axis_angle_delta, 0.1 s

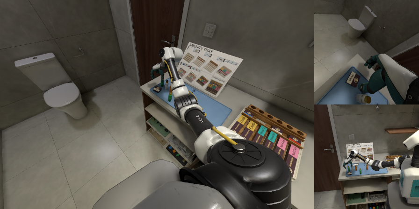R 633 -399 118, 0 0 -100, 91 42 0, 59, tips 15 10 124, 24 84 126, 6 84 125, -10 40 66, -21 39 60. Base. Head -32 47. Camera 83 -46 579, 55 -36 -76, -52 -85 2

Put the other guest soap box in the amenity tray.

position: -0.3 -0.1 -0.1; gripper: 6.2; thumb: 0.0 -0.2 0.0; index: 0.0 0.2 0.0; middle: 0.0 0.2 0.0; ring: 0.0 0.0 -0.1; little: 0.0 0.0 0.0
base: 0.0 0.0 0.0
